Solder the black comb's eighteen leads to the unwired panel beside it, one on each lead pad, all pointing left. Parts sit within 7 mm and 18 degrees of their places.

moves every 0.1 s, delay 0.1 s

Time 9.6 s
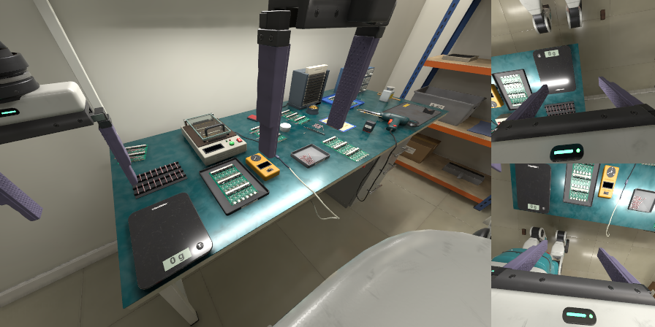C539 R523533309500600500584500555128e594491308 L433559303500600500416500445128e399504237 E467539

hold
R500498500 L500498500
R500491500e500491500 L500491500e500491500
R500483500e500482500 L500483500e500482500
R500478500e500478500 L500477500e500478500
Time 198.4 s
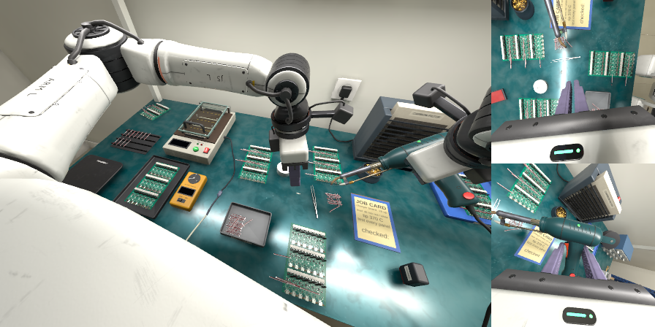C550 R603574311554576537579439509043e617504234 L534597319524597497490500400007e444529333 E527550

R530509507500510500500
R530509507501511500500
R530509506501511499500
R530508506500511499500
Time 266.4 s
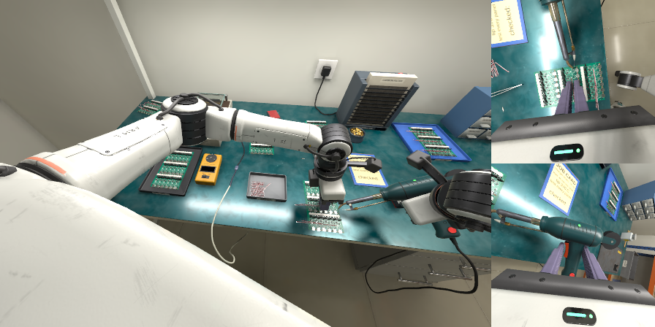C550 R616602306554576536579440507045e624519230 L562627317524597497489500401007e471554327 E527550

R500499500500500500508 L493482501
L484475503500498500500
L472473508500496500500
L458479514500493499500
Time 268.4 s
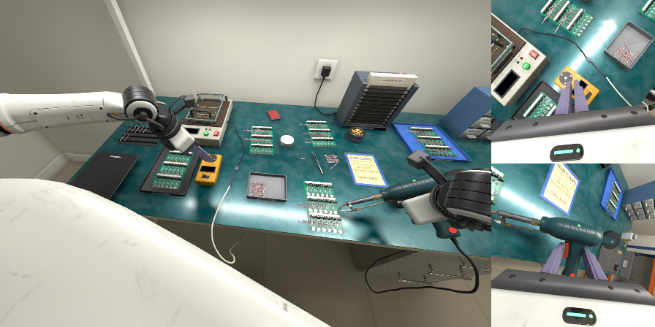C550 R616602306554576536580440507045e624519230 L465613356532590528566499425007e381537298 E527550

L447500522502485498500
L446500522502485499500e488494478
L445499523503485499500
L445499524504486498500
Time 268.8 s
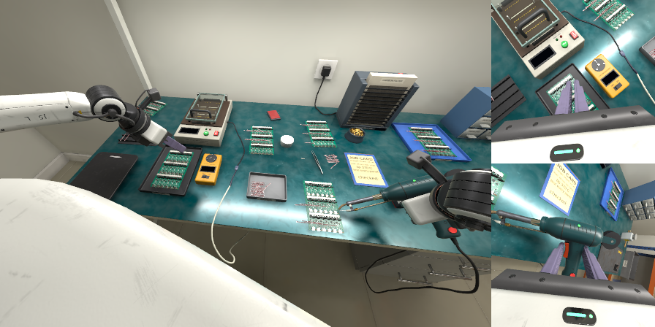C550 R616602306554576536580440507045e624519230 L441613366527589538581500442007e374533286 E527550

L443500524503486499500
L442500524503485499500
L441499525503485499500
L440499525503486500500e498502495
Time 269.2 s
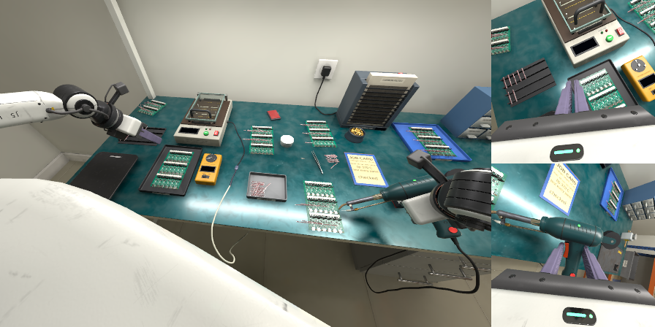C550 R616602306554576536580440507045e624519230 L416612376520586547592500461007e372530280 E527550

L439500524503486500500
L440501524504487500500
L443505523503488500500
L453511519502491500500
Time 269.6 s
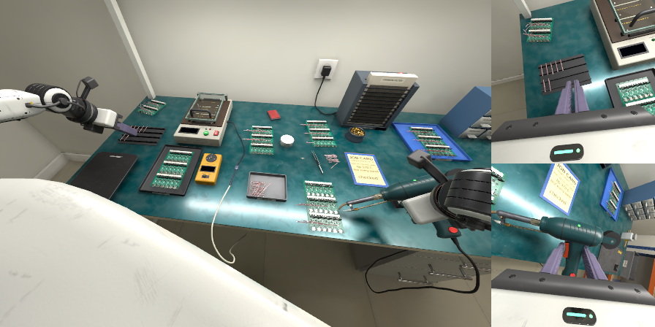C550 R616602306554576536580440507045e624519230 L389612387511583554598500481007e372531280 E527550

L465517514502494500500
L482519508
L495517502
L500510500
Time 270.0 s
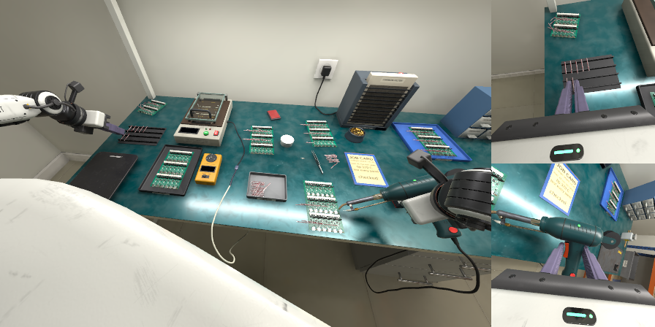C550 R616602306554576536580440507045e624519230 L374618393506582557600499490007e374533286 E527550

hold
hold
hold
hold
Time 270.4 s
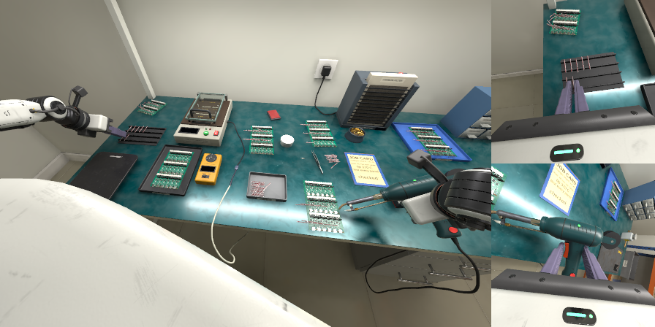C550 R616602306554576535580440507045e624519230 L374621393506582557600500490007e374534287 E527550

R500499500500500499504 L500505503
L500509506
L501511506
L501509506500500501500
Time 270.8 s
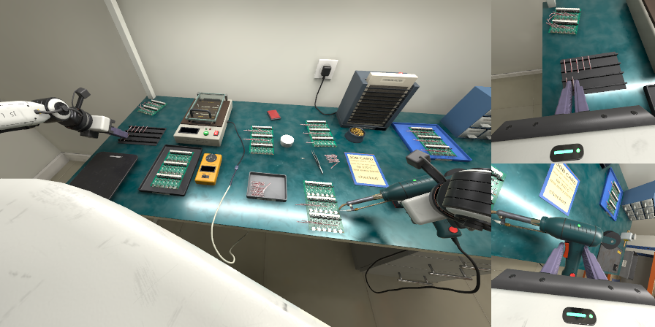C550 R616602306555576535579439507044e624519231 L374624395506582557600500490007e375535289 E527550

R499499500500500500504 L500505504
hold
hold
hold
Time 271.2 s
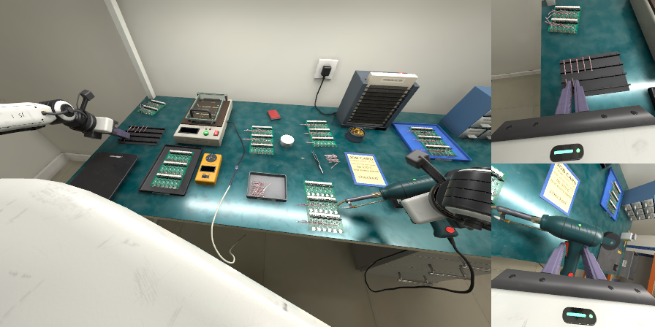C550 R616602306555576535579439507043e624519231 L374625396505582557600501490007e377536291 E527550

L500500500500500500497
hold
hold
hold
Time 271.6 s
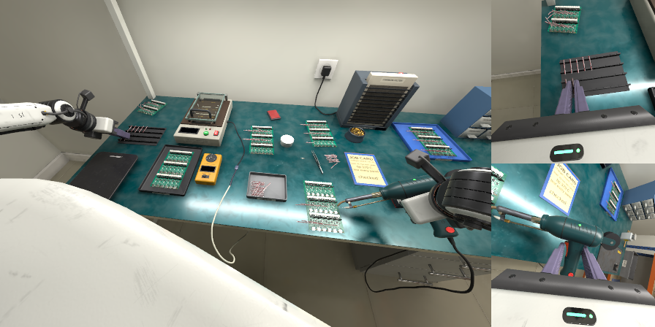C550 R616602306555576535579439507043e624519231 L374625396505582557600501490007e377536291 E527550

hold
hold
L500498498500500500497
L500494496
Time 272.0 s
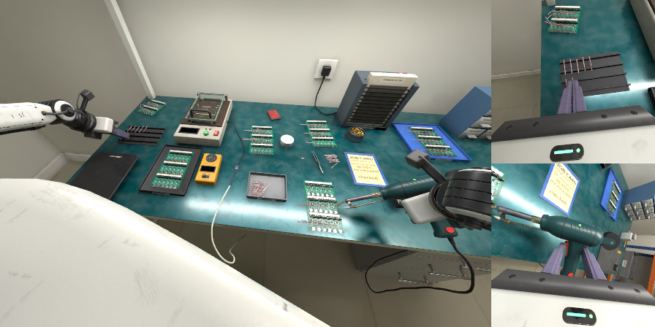C550 R616602306555576535579439507043e624519231 L374625396505582557600501490001e377536291 E527550

L499491494
L499491494500500499504
L499494496
R500499500
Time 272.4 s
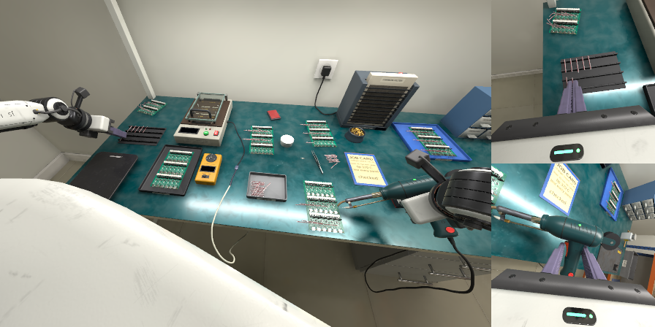C550 R616602306555576535579439507043e624519231 L374622394505582557600500491001e375534288 E527550

hold
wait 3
L501491500
L503482499500501500500
L515478493499504501500
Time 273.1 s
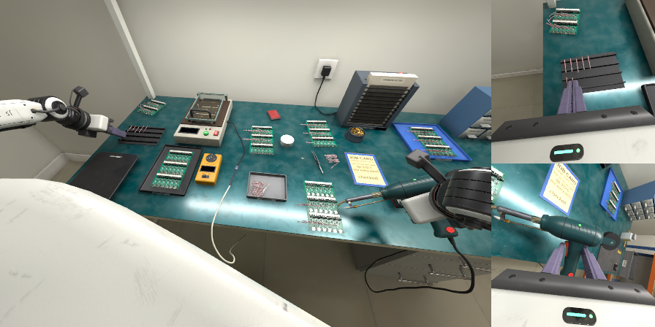C550 R616602306555576535579439507043e624519231 L374620394506582557600500490001e375534287 E527550

L531481487498507501500
L546487482498510500500e494497485
L556494478497512500500
L560498476497513500500
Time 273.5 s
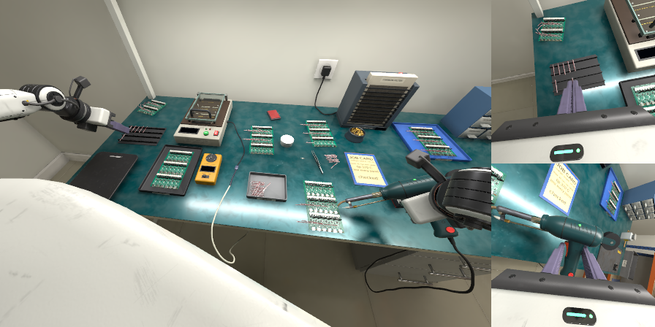C550 R616602306555576535579439507043e624519231 L386612389510583554598501481001e372531281 E527550

L560501474496514501500
L560500475496515501500
L560501475496515501500
L558501476497515501500
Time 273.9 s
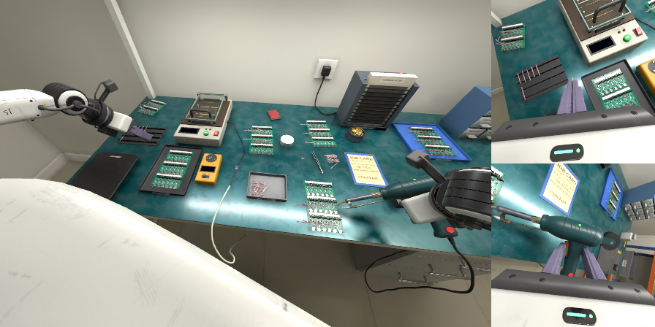C550 R616602306555576535579439507043e624519231 L413612378519586547592501461001e372530280 E527550

L556501477497515501500
L555501476496515501500
L554501477497515501500
L553500477497515501500
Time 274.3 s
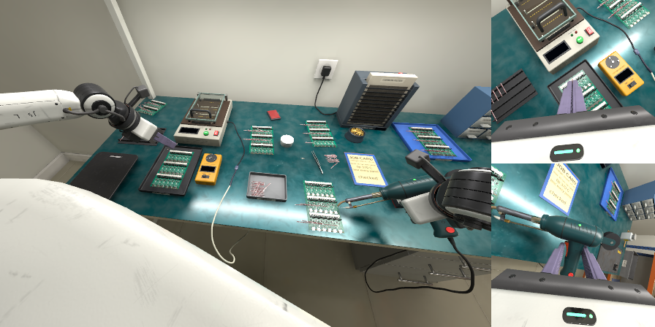C550 R616602306555576535579439507043e624519231 L438612368527589538581501441001e374532286 E527550

L552500477497515502500
L552501477497515502500
L552501477498515502500
L552500478498514502500e524510533
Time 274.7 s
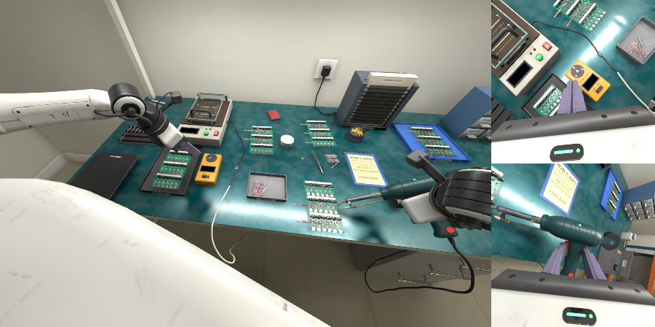C550 R616602306555576535579439507043e624519231 L461612358531591527565500424001e380537297 E527550

L552500478498514502500e529508534
L552500478498515503500e532510534
L552501476498515503500e538510534
L553500477499515502500
